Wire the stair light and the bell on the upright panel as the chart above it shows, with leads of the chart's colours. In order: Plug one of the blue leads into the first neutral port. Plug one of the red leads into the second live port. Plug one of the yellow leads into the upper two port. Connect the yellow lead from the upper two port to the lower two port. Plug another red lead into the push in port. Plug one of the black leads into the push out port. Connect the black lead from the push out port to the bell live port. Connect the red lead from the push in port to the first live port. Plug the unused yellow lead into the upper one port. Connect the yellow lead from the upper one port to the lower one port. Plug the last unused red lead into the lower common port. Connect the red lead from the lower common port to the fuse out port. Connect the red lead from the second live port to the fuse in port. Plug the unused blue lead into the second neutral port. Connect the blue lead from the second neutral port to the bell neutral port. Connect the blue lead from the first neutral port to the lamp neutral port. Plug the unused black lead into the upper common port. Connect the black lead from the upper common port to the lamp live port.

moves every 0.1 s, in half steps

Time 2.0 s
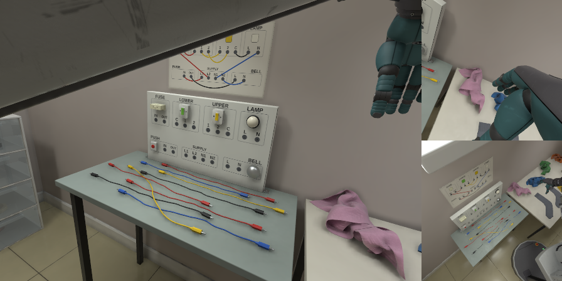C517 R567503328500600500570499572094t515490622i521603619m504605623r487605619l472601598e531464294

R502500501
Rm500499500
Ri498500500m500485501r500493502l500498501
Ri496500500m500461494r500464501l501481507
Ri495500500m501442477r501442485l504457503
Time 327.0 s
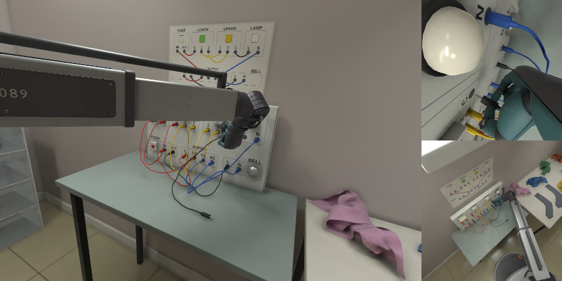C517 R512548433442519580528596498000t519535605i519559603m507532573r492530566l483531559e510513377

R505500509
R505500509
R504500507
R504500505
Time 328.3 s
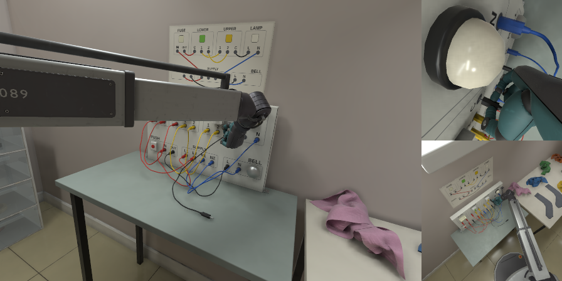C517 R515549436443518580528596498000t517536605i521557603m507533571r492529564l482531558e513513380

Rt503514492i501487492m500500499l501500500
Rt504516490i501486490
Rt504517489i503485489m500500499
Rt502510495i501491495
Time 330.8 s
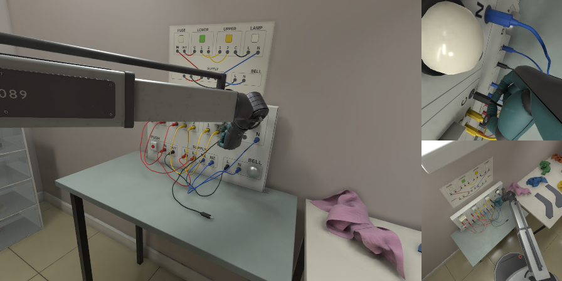C517 R512549433443518580528596498000t517541603i520556601m506533580r492530572l484531563e510514377

R504496515t502511493i501490495m500499496r500499496l500499496
R505496517i502490495m500499496r500499496
R505498519m501499496r500499496
R506498515t501511493m501499496r500500496l501501498
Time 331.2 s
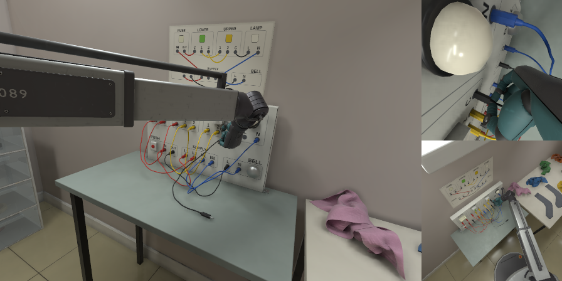C517 R512548434443518580527596497000t517541603i519556602m507532575r492529568l483530559e510513379

R506498513m500500496r500500496
hold
hold
R501500502t503510494i502491495
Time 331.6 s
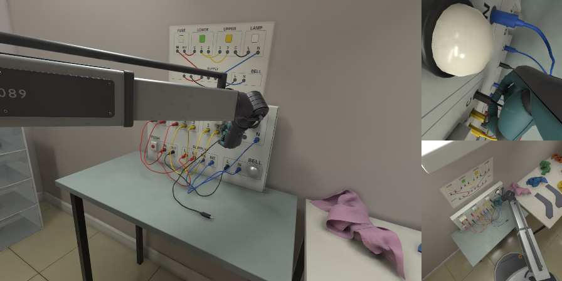C517 R513548434443518580527596497000t516541603i519556602m507532571r492529565l484531557e510513379

R498500492t502503499i501497499m500501506r499500503l500500502
R499500490t501494501i499506502m500501507r499501506l500501508
R499498490t500491500i499509502m500502509r499501506l499502513
R500498485t499489501i498510502m500502506
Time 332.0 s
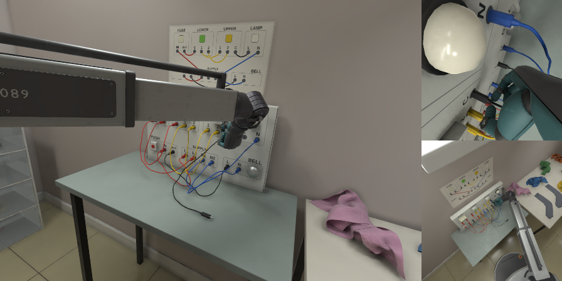C517 R512548432443518580528596498000t518535603i519562604m507533579r491530573l483531565e510513377

R503498480t500493501i499506501r500501503
R510498476i499502501m500501503r500501503
R513498471t500498500i500501500m500501503r500501503l500501502
R506498463t500499500r500500502l500500502
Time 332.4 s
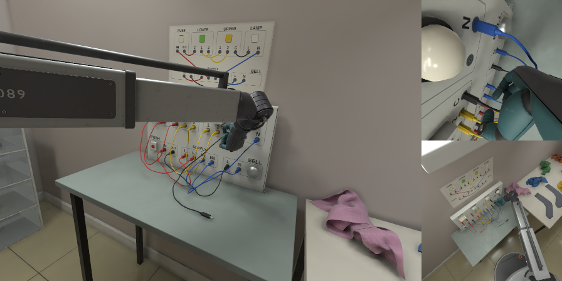C517 R514548427443518580528596498007t518529604i518567605m507535583r491531577l482532569e511513372

R495496454m499501503
R488500443496504499500m499501503r500500501
R484506436489510497500
R481512435480516495500m500501502
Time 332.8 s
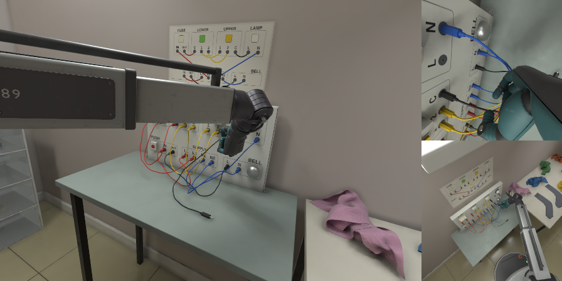C517 R511549414447524582529595491008t518529604i518567605m506536586r491531578l481532570e506512362

R481516441476522495500
R481520447473524493500
R481524454473524493500
R480526458471524492500
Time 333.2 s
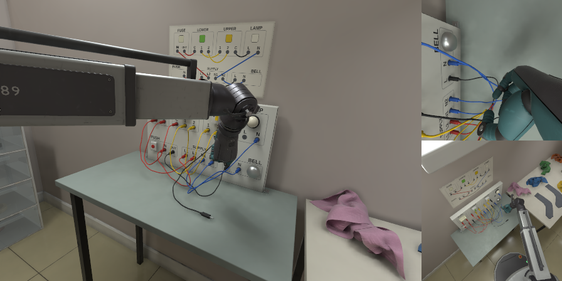C517 R507554402464542583530590468009t518529604i518567605m506536587r491531578l481532570e494509355

R483528463471524492500
R484528467471524494500
R483530470473524493500
R482532472473524493500
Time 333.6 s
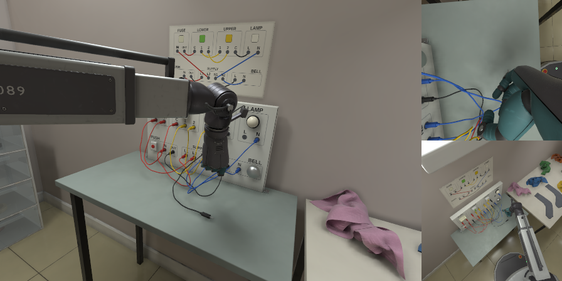C517 R504561394482560578527579445009t518529604i518567605m506536587r491531578l481532570e483509356

R482532474471526494500
R483532478471526494500
R484534480473524491500
R484534482473524493500
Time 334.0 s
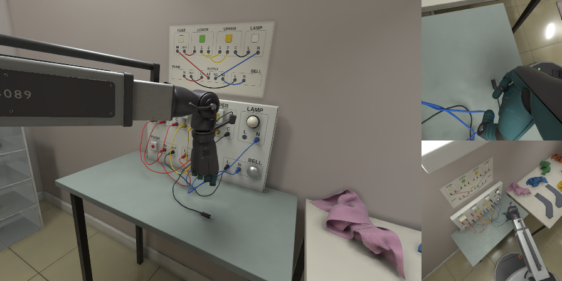C517 R501569389500576565518564426009t518529604i518567605m506536587r491531578l481532570e474512360

R482536482471524494500
R484536486471524494500
R484536488473524493500
R485538490473524493500
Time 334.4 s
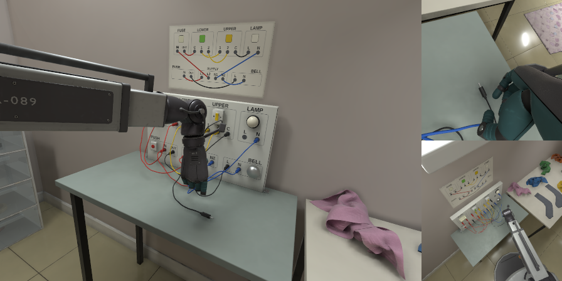C517 R497577385515587547506547412009t518529604i518567605m506536587r491531578l481532570e467518368

R485538492473524493500
R486538494471524494500
R487540498473524493500
R489540499473524493500
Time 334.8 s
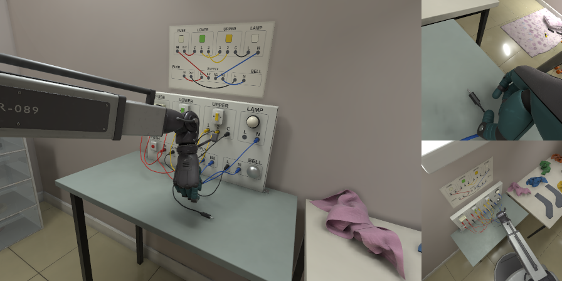C517 R495586383527593525491528405009t518529604i518567605m506536587r491531578l481532570e464527378

R489538499473524493500
R492534500478520496500
R494530502482516497500
R497526503489510499500
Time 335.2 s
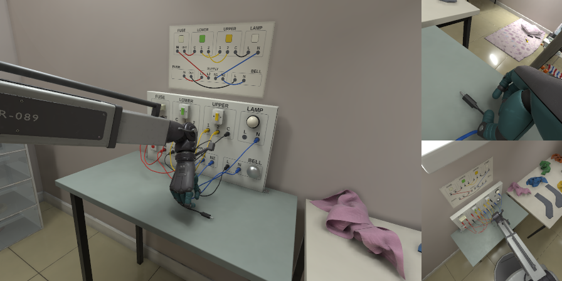C517 R493593383533594506478514403009t518529604i518567605m506536587r491531578l481532570e464537388

R501522502496504499500
R502514499
hold
hold
hold
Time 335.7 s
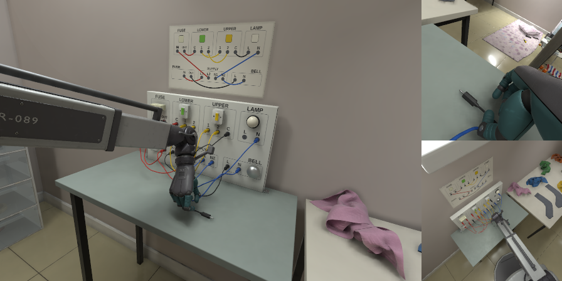C517 R493596382533594505477513404009t518529604i518567605m506536587r491531578l481532570e464540389

R510502499
R522506496
R529510492498498501500
R531514491
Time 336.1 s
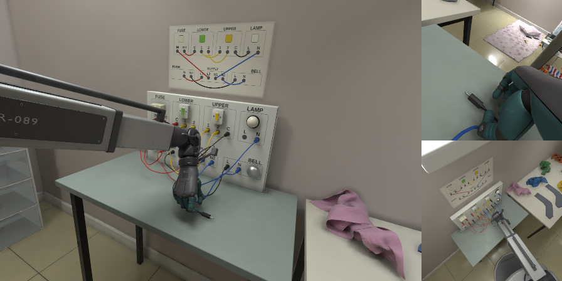C517 R496597382533594505478512403009t518529604i518567605m506536587r491531578l481532570e467541389

R527520492500498500500
R521524494
R513520496
R508512498
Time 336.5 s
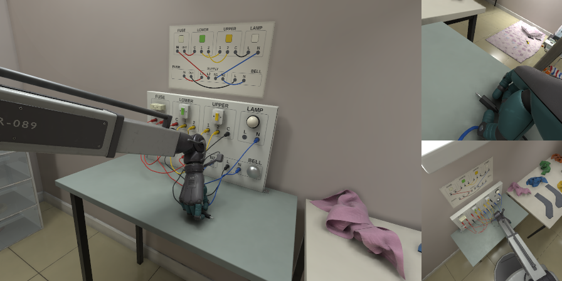C517 R501601380533594505478512403009t518529604i518567605m506536587r491531578l481532570e471545388

hold
hold
hold
R501508502
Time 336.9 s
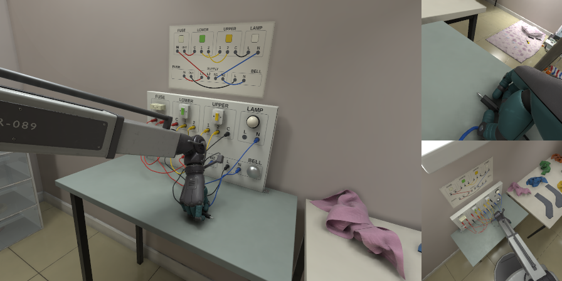C517 R501602380533594505478512403008t518529604i518567605m506536587r491531578l481532570e471546388

R501514502t500502500i500499500
R501514502t500505500i500496501
R501514502
Ri500497502
